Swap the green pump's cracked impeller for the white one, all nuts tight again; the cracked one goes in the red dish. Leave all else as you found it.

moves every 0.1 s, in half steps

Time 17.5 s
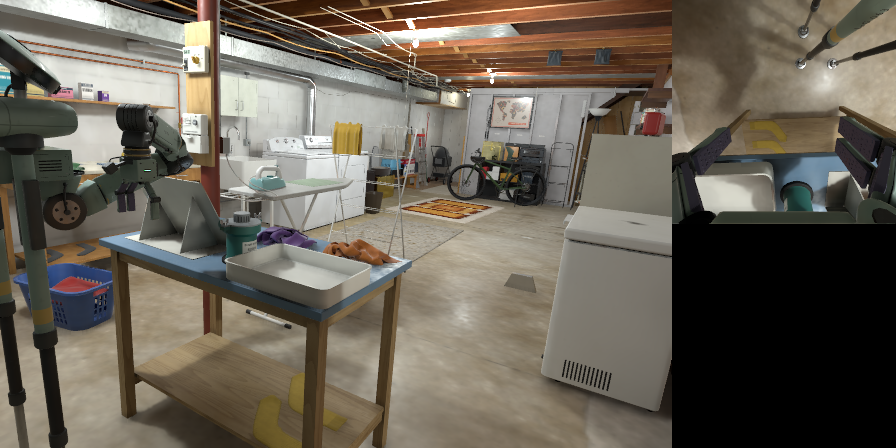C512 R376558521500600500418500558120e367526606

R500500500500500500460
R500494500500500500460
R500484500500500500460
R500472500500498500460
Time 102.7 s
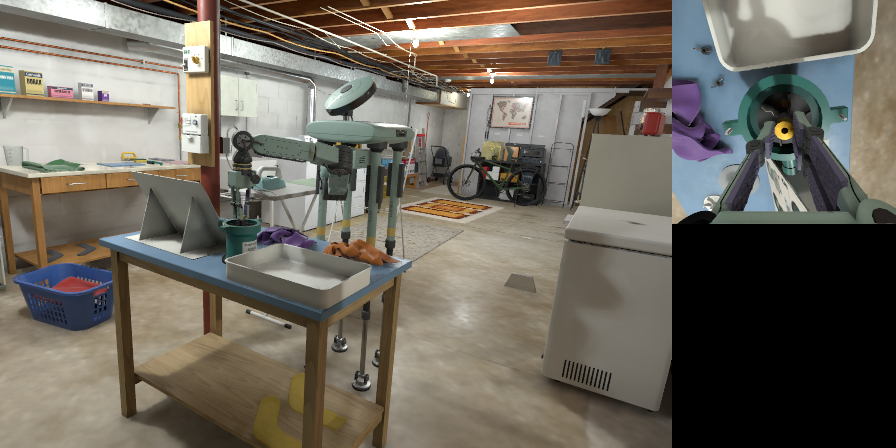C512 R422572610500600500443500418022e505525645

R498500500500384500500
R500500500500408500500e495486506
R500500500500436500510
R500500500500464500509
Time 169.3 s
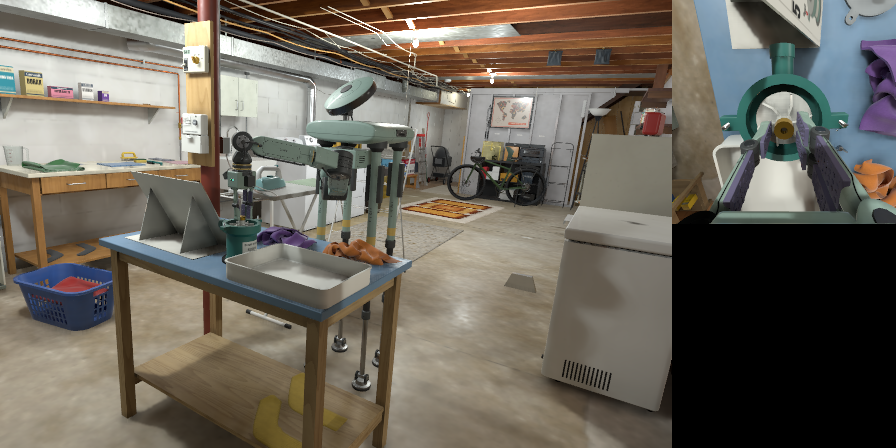C512 R422572610500600500548500588031e504528643

R500500500500374500500
R502498500500376500500e501488506
R500498500500376502500e502496502
R500500500500376500500e502502500
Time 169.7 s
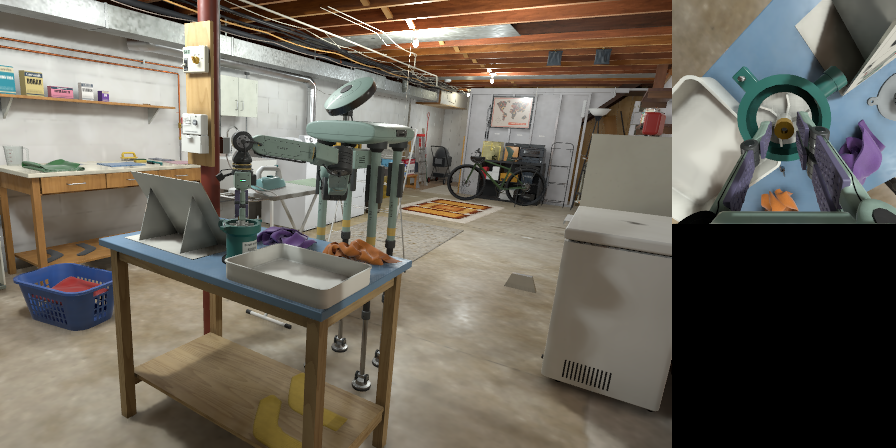C512 R422572610500600500461500592031e505526645

R500500500500374500500e500504498
R502500500500374500500
R502500500500376500500e502502498
R500500500500374500500
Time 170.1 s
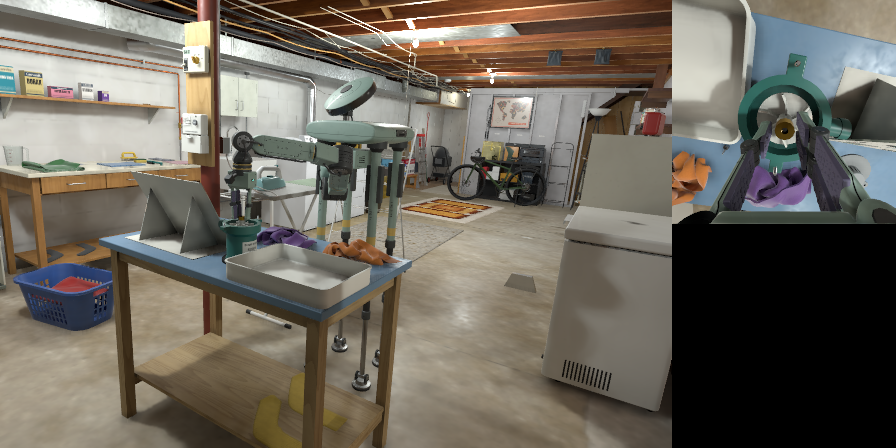C512 R423572610500600500404500528031e505525645

R498502500500374500500e498500500
R500500502500376500500e500506498
R500500502500374500500
R500500500500374500500e500504498
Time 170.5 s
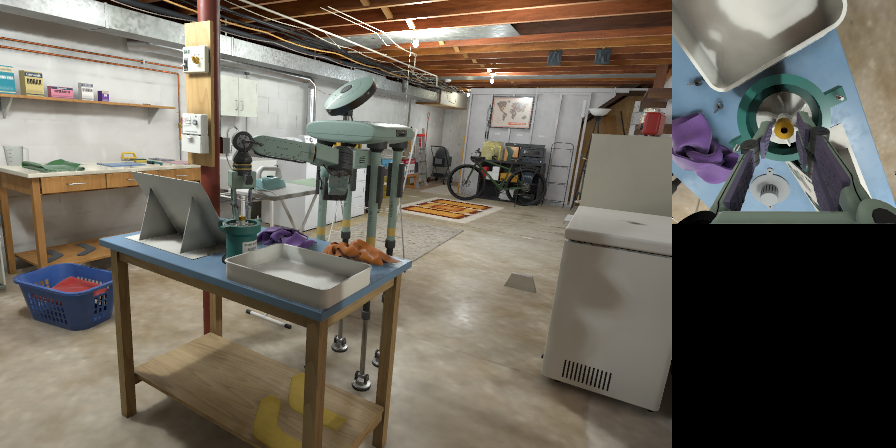C512 R422572610500600500418500443031e505525645

R500500500500384500469
R500500500500422500500
R500500500500468500500
hold
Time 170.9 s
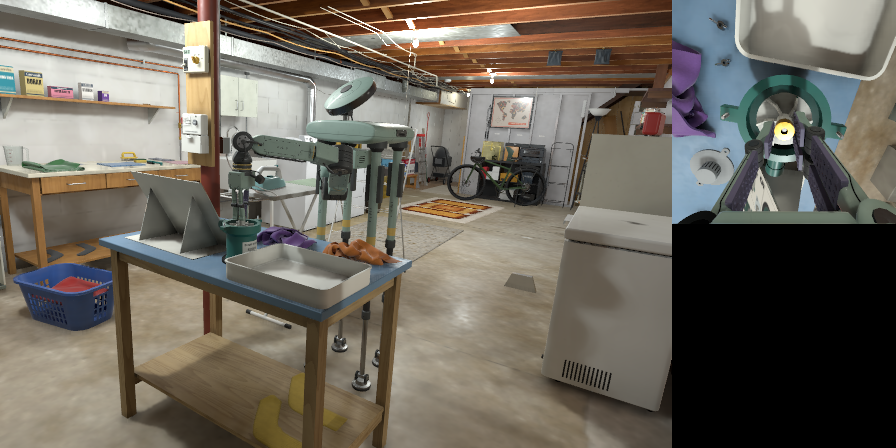C512 R423572610500600500462500408023e505525645

hold
hold
hold
hold
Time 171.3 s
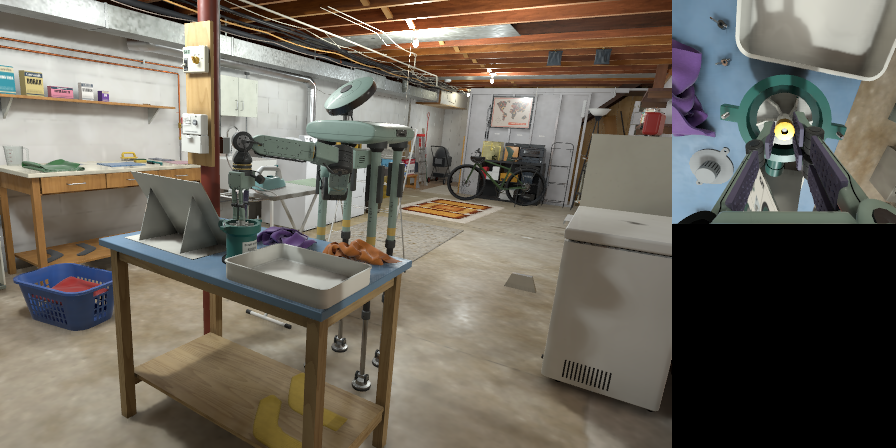C512 R423572610500600500462500408022e505525645

R498500500500508500500
R500500500500548500500
R500500500500592500500
R500500500500618500500
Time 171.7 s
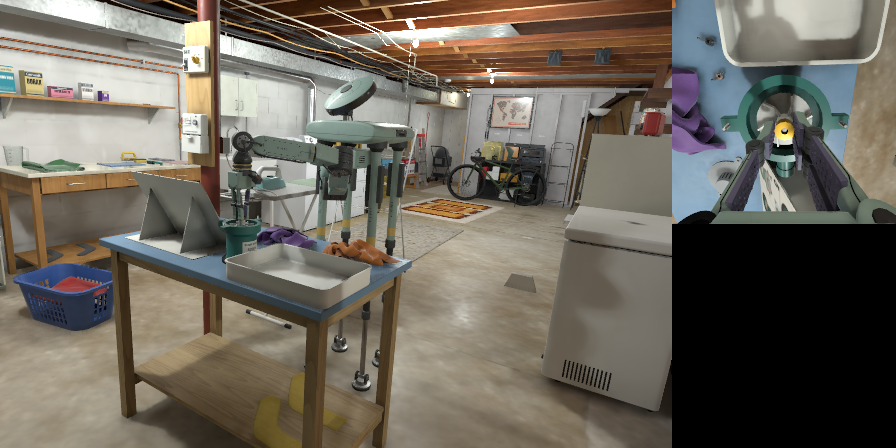C512 R423572610500600500443500418022e505526644

R500500500500622500500e497534486
R498500500500618500500
R498500500502622500500
R500500500502620500500
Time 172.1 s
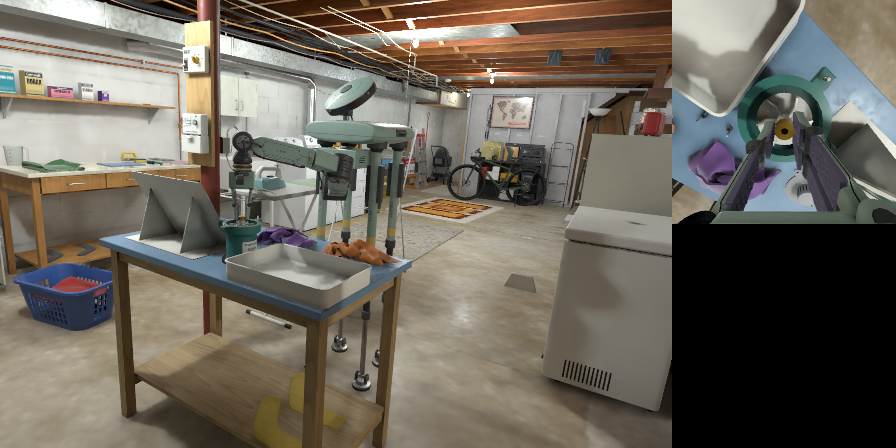C512 R423572610500600500400500499022e504532642

R500500500500622500500
R500500500500618500500
R500500500500620500500
R500500500500620500500e498504498
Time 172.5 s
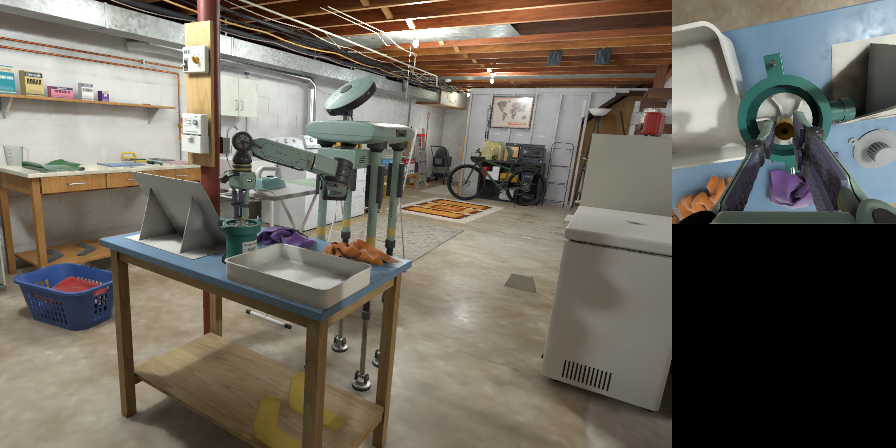C512 R422572610500600500434500575022e504536641

R500500500500620500500e500492502
R500500500500620500500
R500500500500622500500
R500500500500620500500e500500500
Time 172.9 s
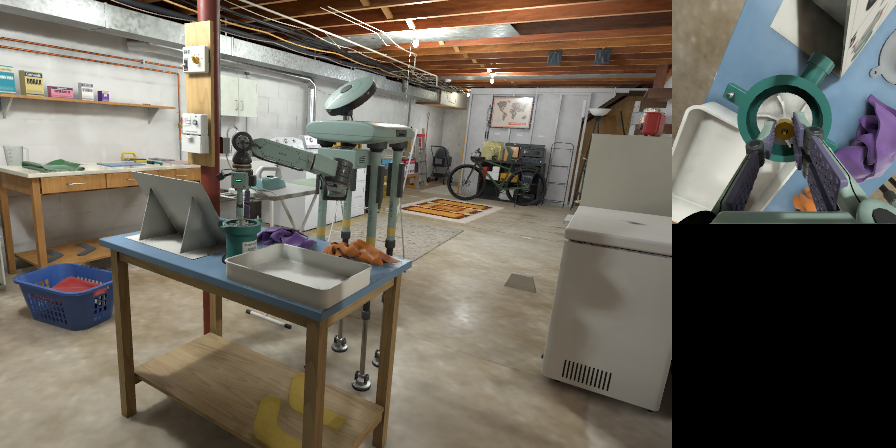C512 R422573610500600500514500599022e504536641

R500500500500620500500e502488504
R500500500500618500500
R500500500500620500500
R500500500500622500500e498504498
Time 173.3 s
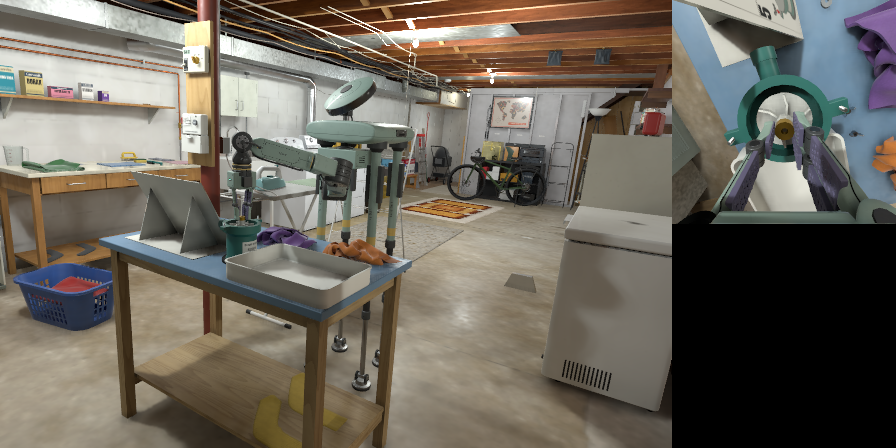C512 R422573610500600500584500554022e504536641

R500500500500618500500e502492502
R500500500500620500500
R500500500500614500500
R500500500500594500500
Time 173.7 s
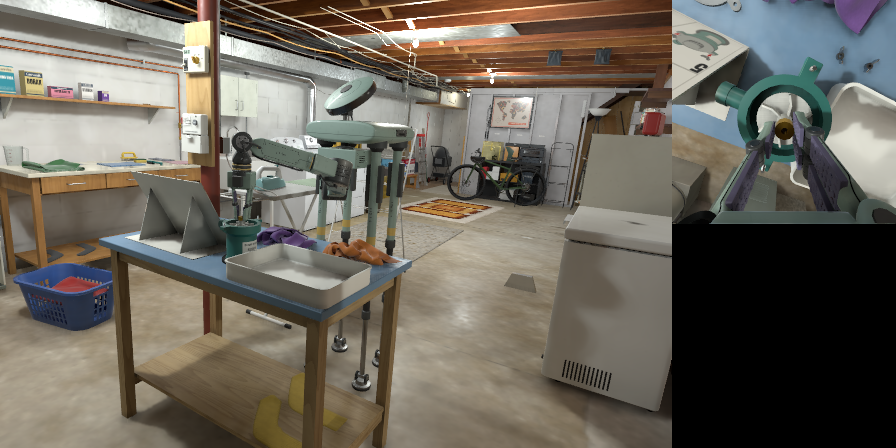C512 R422573610500600500597500475023e503536640

R500500500500566500500
R500500500498536500500
hold
hold
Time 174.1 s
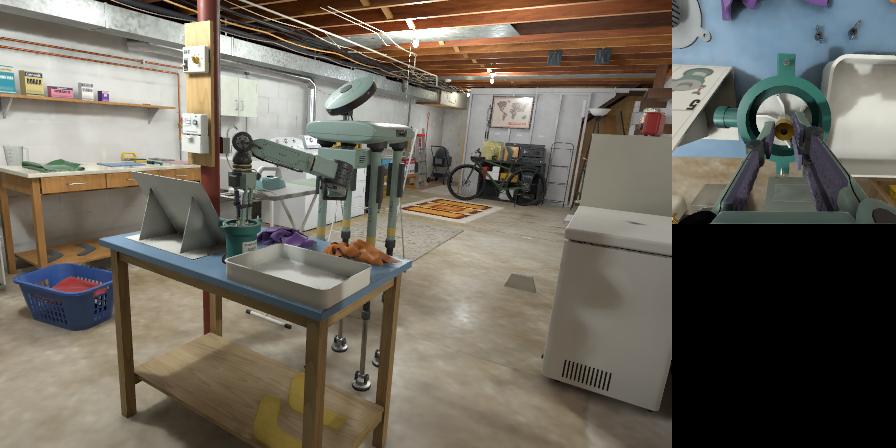C512 R422573610500600500585500448022e504537640

R498500498500502500515
hold
hold
hold
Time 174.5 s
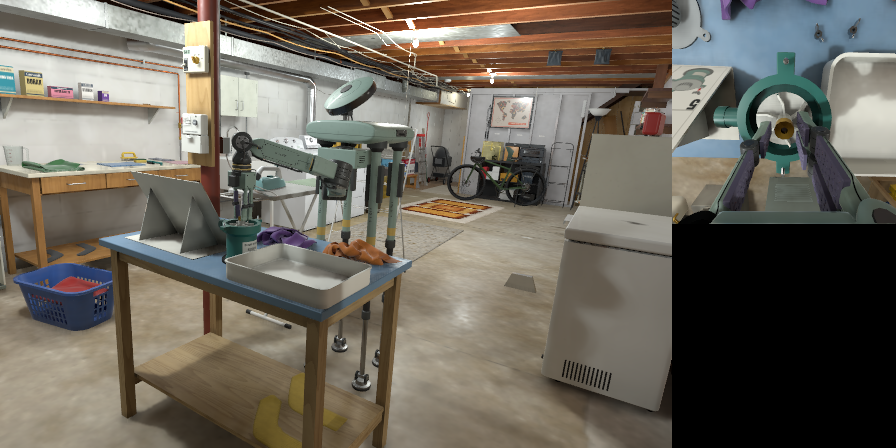C512 R422573610500600500585500447036e503537640

hold
hold
R500496500
R500482502
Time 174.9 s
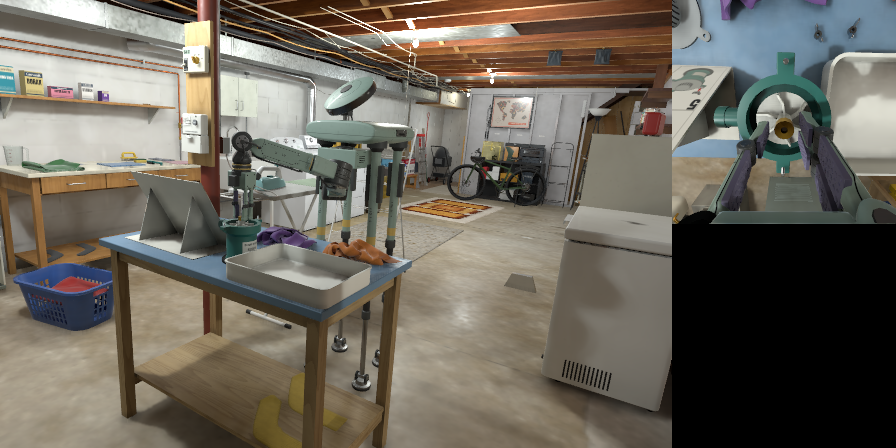C512 R422572610500600500585500447037e503537640

R497470506500498500539
R489466531500490500500
R479474562500480500500
R468492590500476500500
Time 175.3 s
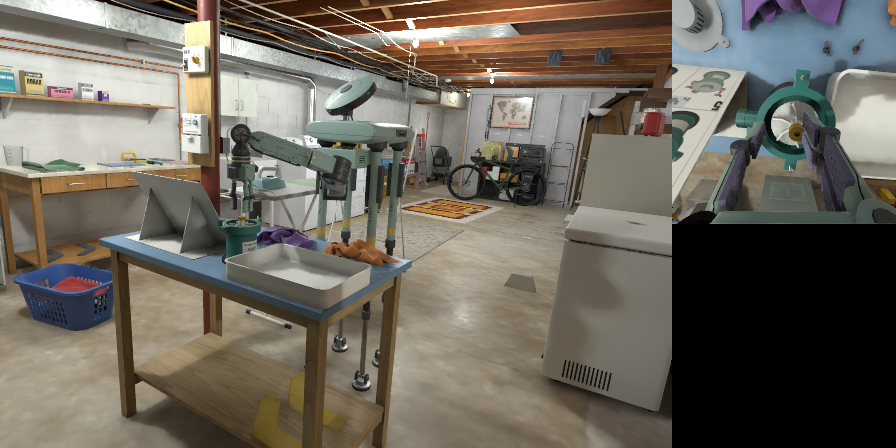C512 R419566618500600500589500455052e502534641

R463512601500476500500
R461528605500478500500
R463534605502478500500
R463536603502478500500
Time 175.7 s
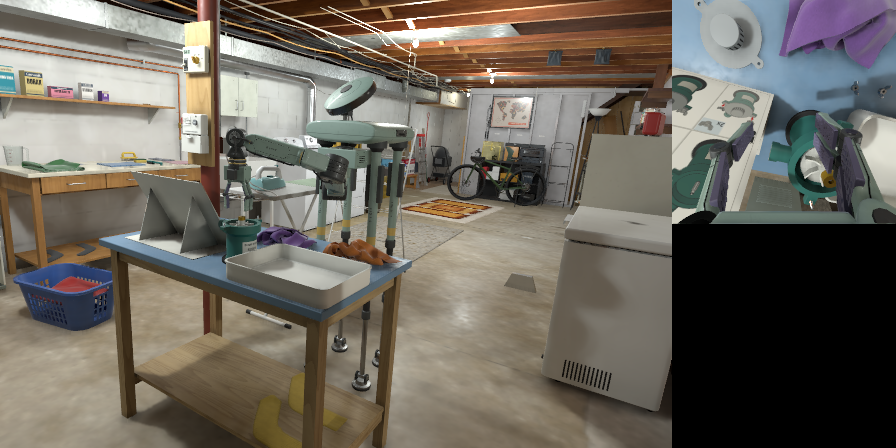C512 R411572640500600499596500470076e499533641

R463540605502480500500
R465540601502480500500
R465542601502480500500
R465546599502480500500
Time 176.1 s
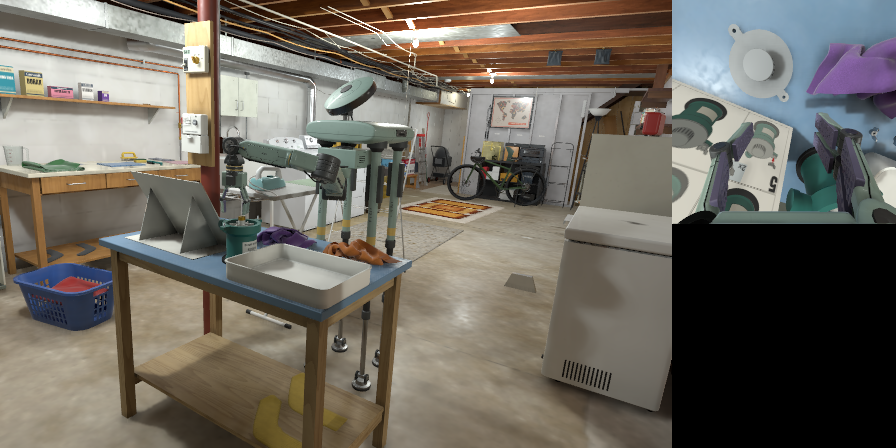C512 R404580661501600499599499485076e492533642

R465550597502480502500
R468556590502480502500
R471558576500480500500
R482552551500484500500e467508505
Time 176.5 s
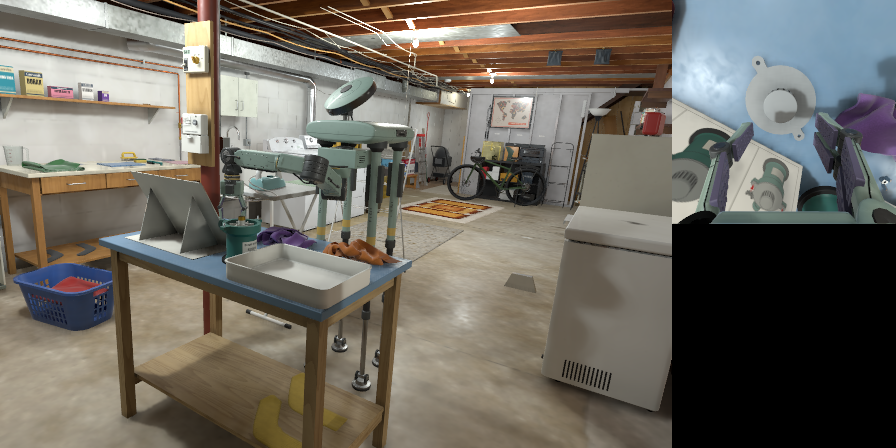C512 R398590677500600499600500497076e482534643

R489542529502490500500e484506503
R497522508502494502500e498504500
hold
hold
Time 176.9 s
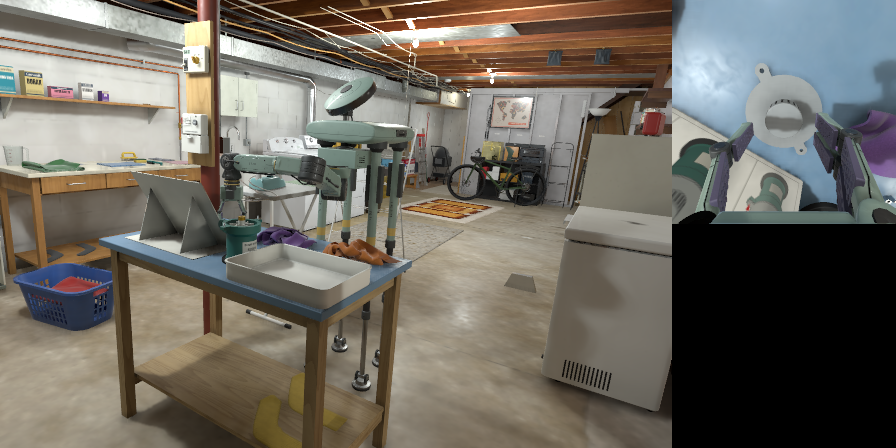C512 R397596680500600500600500503076e479535644

hold
R500500500
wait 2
R500510500
R498522500
R498530498
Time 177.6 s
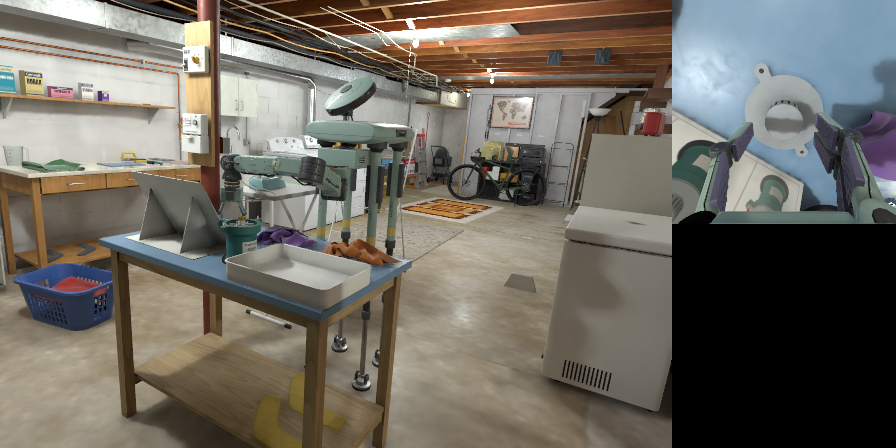C512 R397597681500600500600500503076e479536643

R500530498
R500530500
R500528500
R500526500
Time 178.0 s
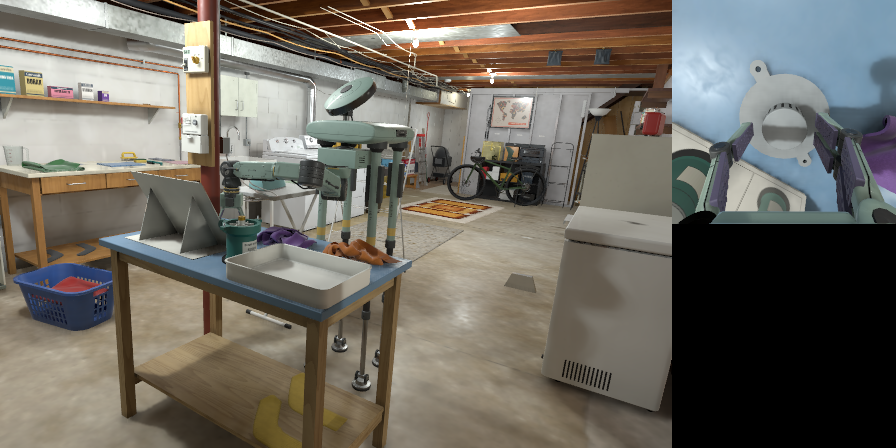C512 R396603680500600500600500503076e479539643

R500520500
hold
R500504502
hold
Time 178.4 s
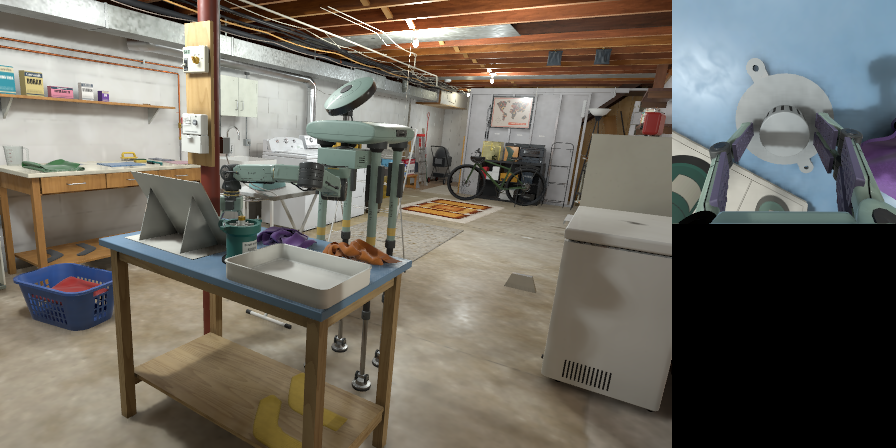C512 R396607680500600500600500503076e479540642

R500500500500500500460
R500502500500500500460
R500502500500500500460
R500502500500500500460
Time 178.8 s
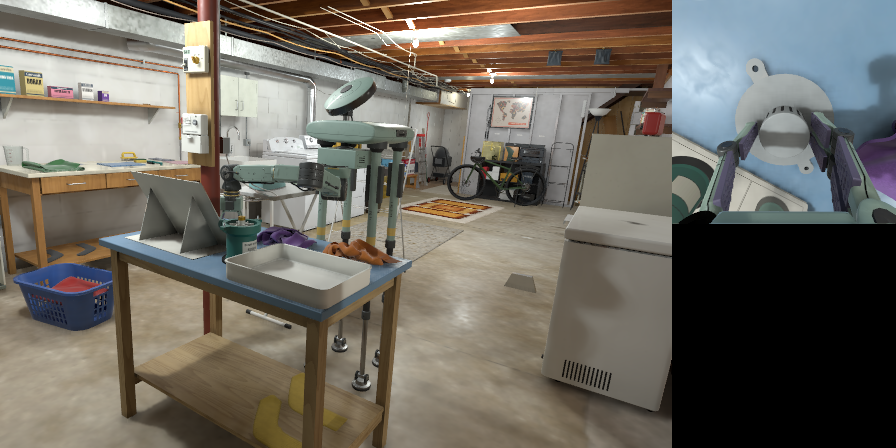C512 R396607680500600500600500503062e478540642

R500500500500500500460
R500500500500500500460
R500500500500500500490
R500500500500500500490
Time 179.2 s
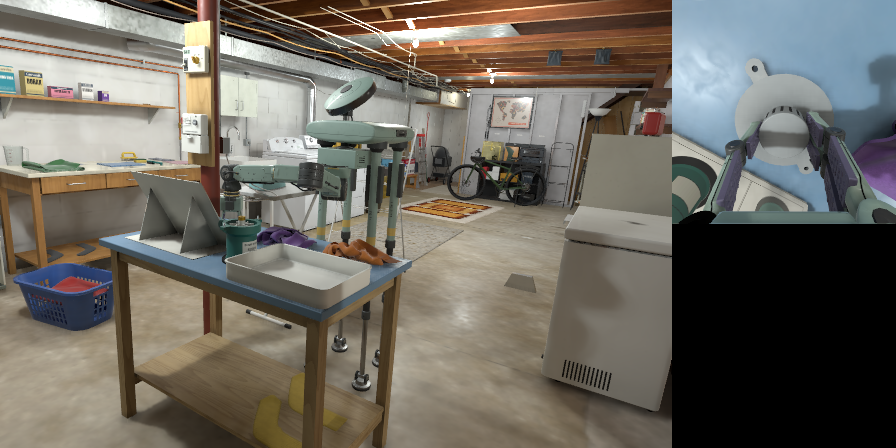C512 R396607680500600500600500503054e478540642

R500500500500500500490
hold
hold
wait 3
R500488500
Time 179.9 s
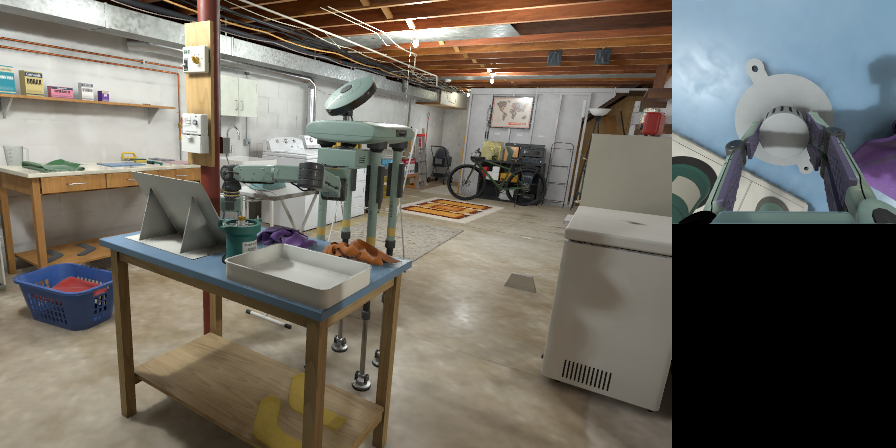C512 R396607680500600500600500503054e478540642

R500472500500496500500
R502450498500482500500
R505434494500468500500
R507412489500452500500
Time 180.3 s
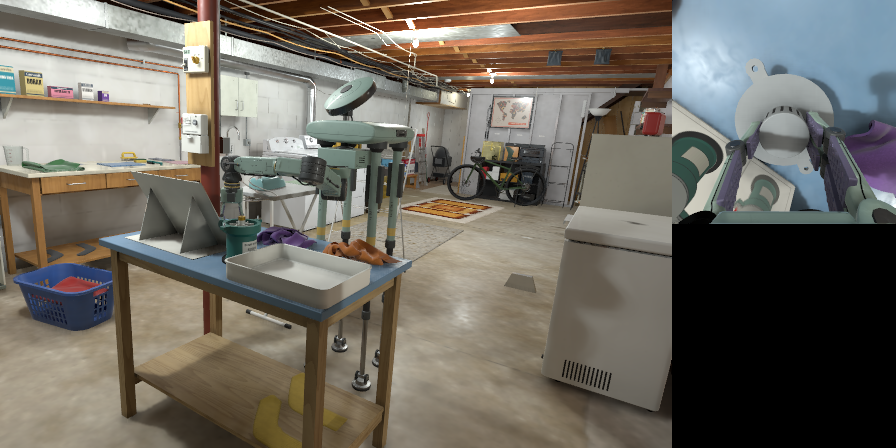C512 R397596680499600500598501518054e480535643

R514396479500440498500e520468506
R525396464500432498500e532472503
R535406449500430500500
R546424432500432500500
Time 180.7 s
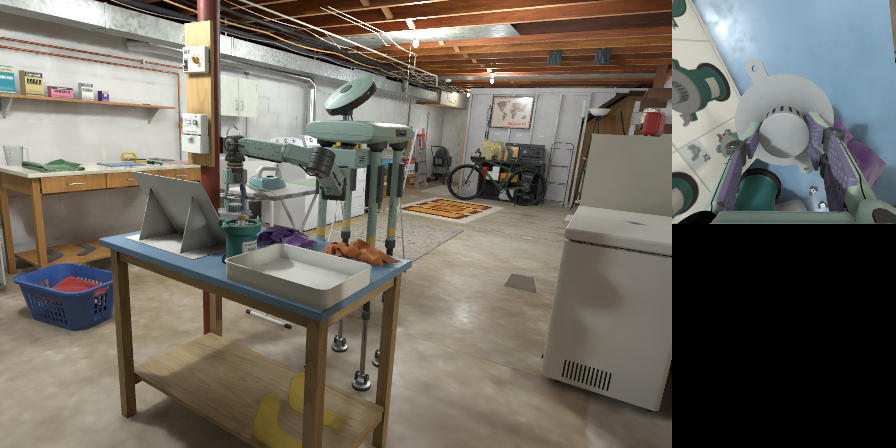C512 R403576672499600500579501561054e487528645

R555440420500436500500e566484500
R558454409500438498500e565508492
R554464404500440498500
R545468401500442498500
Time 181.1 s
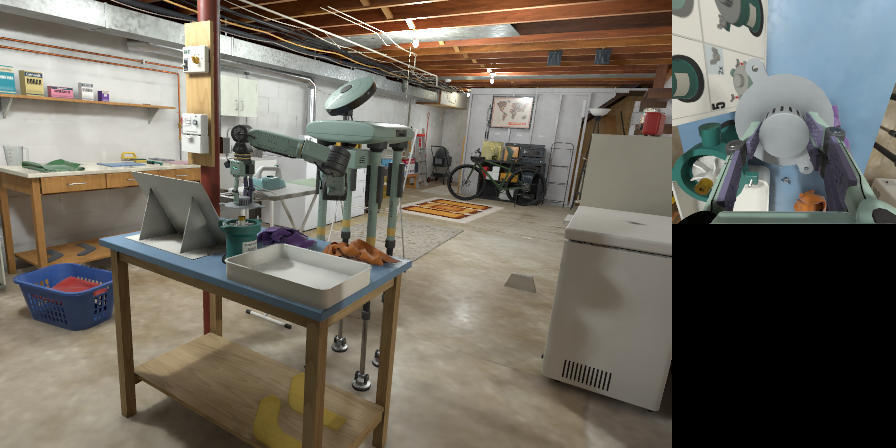C512 R414566653500600500544500590054e501526644

R539466399500442500500
R531466396498442500500
R523468392498442500500
R516470389498440498500
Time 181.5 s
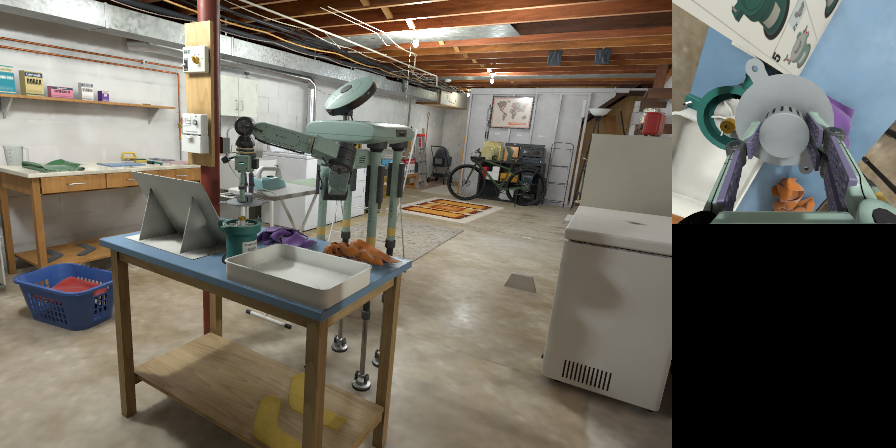C512 R420560634500600501509499600054e507522646

R511478393498438500500
R509498396498432500500
R506520412498430500500
R503534444498446500500
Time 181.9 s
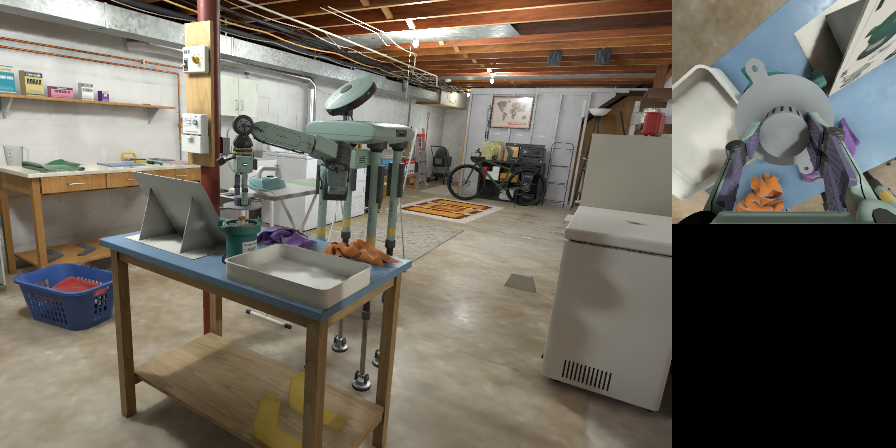C512 R422560611500600501457499590054e503522646

R500536474498466500500
R501524494498484500500
R498508500
hold
hold
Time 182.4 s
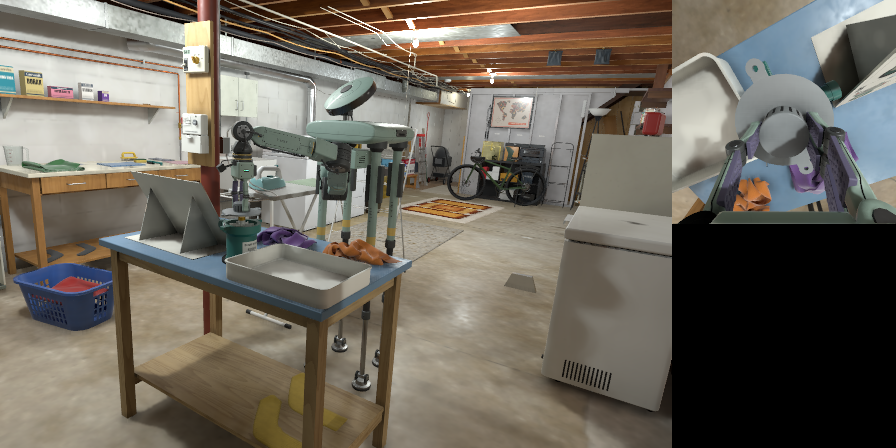C512 R422564610500600500448500585054e503523646

hold
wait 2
R500508500
R500518500
R500524500
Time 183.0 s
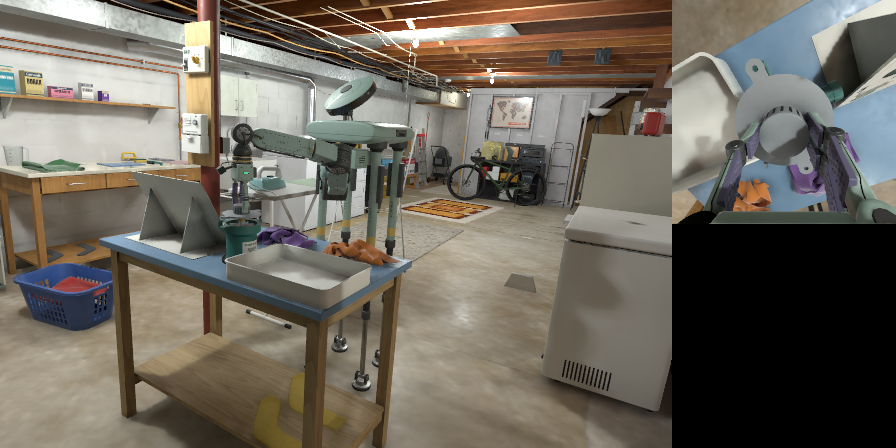C512 R422567610500600500448500585054e503524645

R500524500
R500524500
R500524500
R500520500
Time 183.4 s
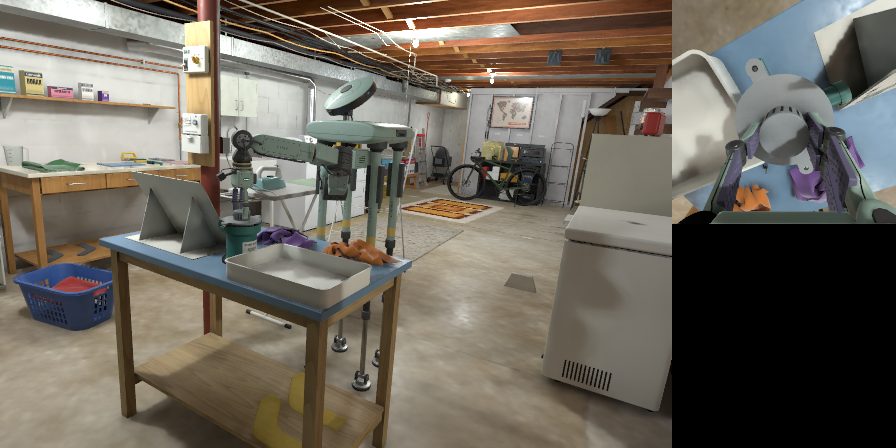C512 R422572610500600500448500585054e504526644

R500514500
R500508500
hold
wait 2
R500502500500500500522
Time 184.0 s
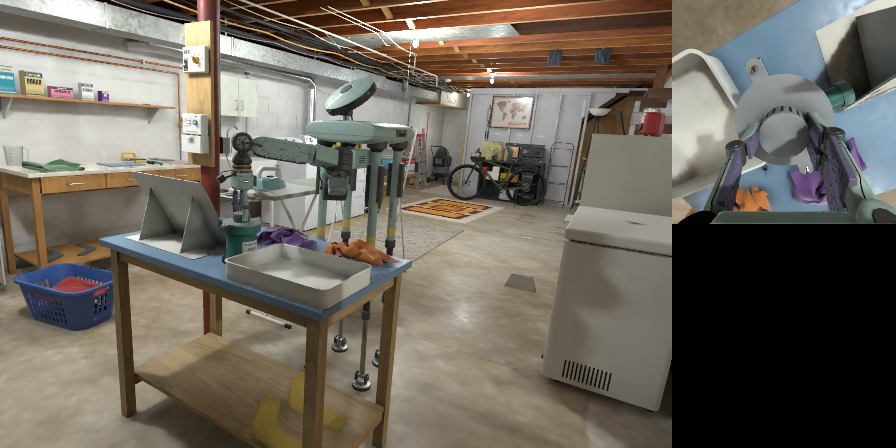C512 R422573610500600500448500585054e505527644

hold
hold
hold
hold
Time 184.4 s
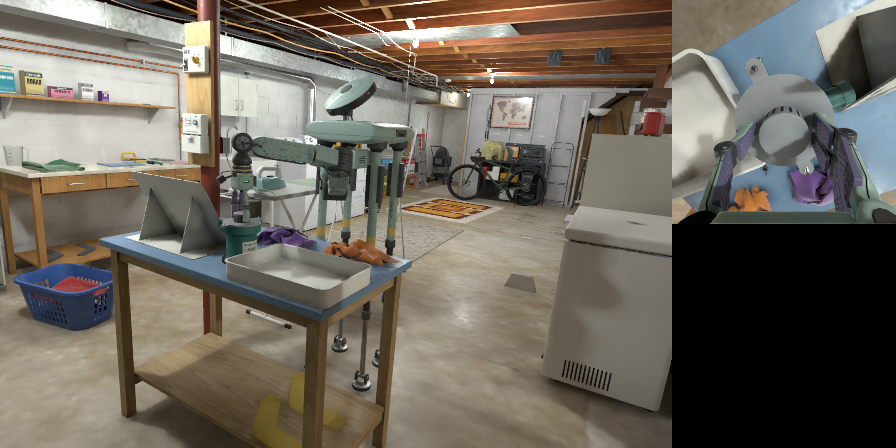C512 R422573609500600500448500585074e505527644

hold
R500496500
R500484500
R502468502
